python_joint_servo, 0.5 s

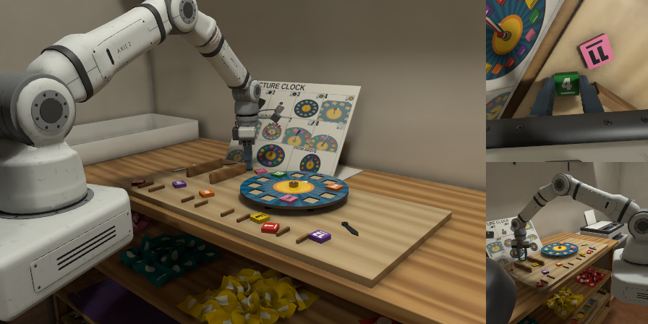R joints 8 60 69 0 50 62, 731 -94 836, 1 0 -100, -94 -34 -1, 31. Torso joints 533. Base. Camera -443 -612 1201, 88 40 -27, 41 -91 -3
arm.servo_j([0.140, 1.055, 1.210, 0.005, 0.867, 1.081])
arm.gripper.move(0.031)
torso.move(0.533)
base.move(0.000, 0.000, 0.000)

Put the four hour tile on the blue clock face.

arm.servo_j([0.141, 1.024, 1.216, 0.004, 0.892, 1.080])
arm.gripper.move(0.021)
